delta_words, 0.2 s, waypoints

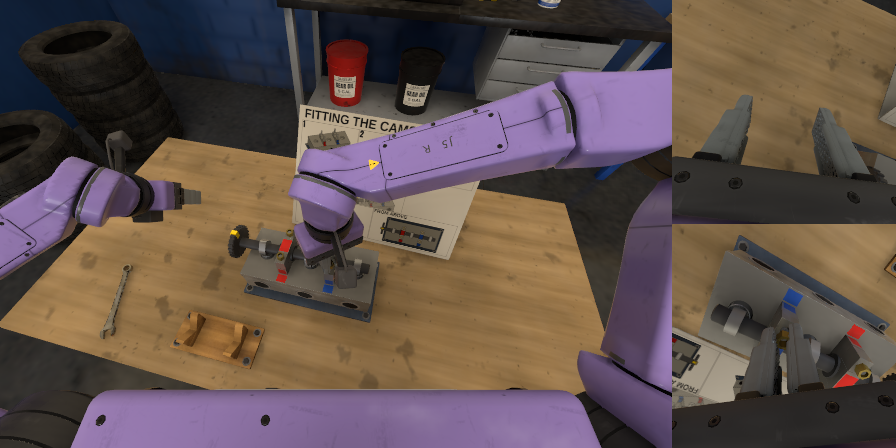R -10 445 215, 0 100 0, -90 0 -44, 12. L -329 434 360, 0 79 62, 100 0 0, 58. Base. Head 0 56. Camera 611, 0 83 56, 100 0 0

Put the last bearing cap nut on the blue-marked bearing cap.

R left 1 down 3 away 1 cw 1 close 12 L right 0 tipaway 0 B500500500
